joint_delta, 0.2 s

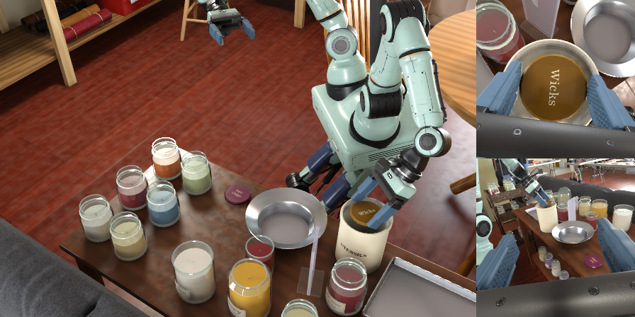R joints 20 15 18 97 57 92 57, 319 -67 350, -21 97 -7, 97 22 8, 94. L joints 81 -7 -3 118 54 56 65, 117 537 180, 59 4 -81, 7 -100 0, 78. Torso joints 273. Camera 546 1302 1090, -12 -74 -66, -98 18 -3

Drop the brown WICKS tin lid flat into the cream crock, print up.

L500500500500500500500516
